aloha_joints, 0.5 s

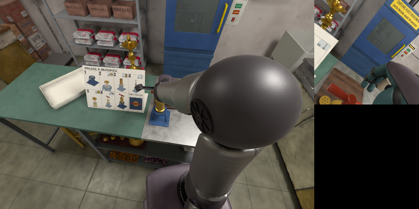R joints -48 10 -34 126 77 -20 -54, 522 62 286, 31 -7 -95, 92 -22 31, 37, tips 15 21 125, 24 73 126, 6 72 125, -10 41 63, -21 39 57. Torso joints 791. Base. Head -6 52. Camera 16 146 810, 61 -7 -79, -10 -99 0
[-0.833, 0.178, -0.585, 2.196, 1.341, -0.341, -0.950, 0.38, 0.015, 0.021, 0.125, 0.024, 0.073, 0.126, 0.006, 0.072, 0.125, -0.010, 0.041, 0.063, -0.021, 0.039, 0.057, 0.791, 0.000, 0.000, 0.000, -0.105, 0.906]

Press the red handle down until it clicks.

[-0.846, 0.192, -0.573, 2.181, 1.353, -0.363, -0.942, 0.39, 0.015, 0.021, 0.125, 0.023, 0.072, 0.126, 0.006, 0.073, 0.126, -0.010, 0.040, 0.066, -0.022, 0.039, 0.059, 0.791, 0.000, 0.000, 0.000, -0.104, 0.906]
